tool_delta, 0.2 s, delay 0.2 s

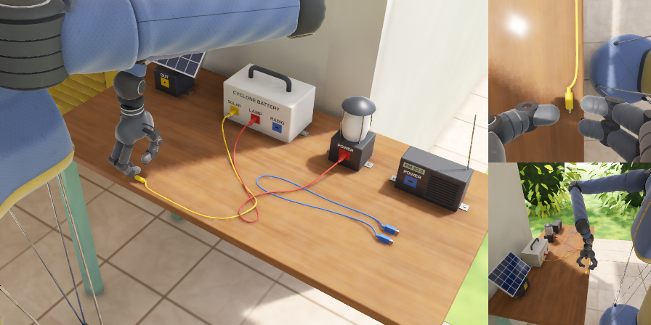R -272 1010 1217, 0 100 0, -64 0 -77, 23, tips 0 -23 158, 15 22 160, -15 22 160. Base. Camera 1068, 1 63 78, 100 -2 0

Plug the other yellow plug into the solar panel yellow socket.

R500509506500500488501t500499500i500500500m500500500 B500500500
